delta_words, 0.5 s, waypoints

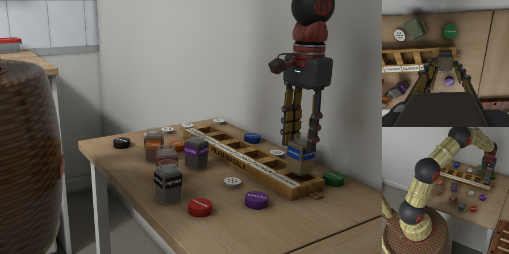R 241 300 850, 1 100 0, 51 0 -86, 45. Base. Camera 416, 0 31 95, 100 -1 0

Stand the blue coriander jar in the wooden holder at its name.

R right 2 down 6 near 2 cw 1 close 5 B500500500
